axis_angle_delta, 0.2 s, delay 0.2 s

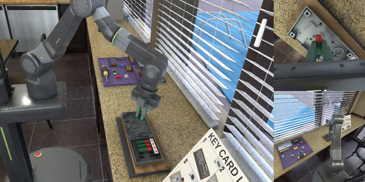R 491 -379 957, -14 13 -98, 71 -68 -19, 12. Base. Camera 261 -1140 1544, 23 83 -51, 97 -24 5

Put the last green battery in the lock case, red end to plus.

position: -0.5 -5.4 0.0; rotation: 0.06 0.05 -1.00 14.1; gripper: 0.0
base: 0.0 0.0 0.0
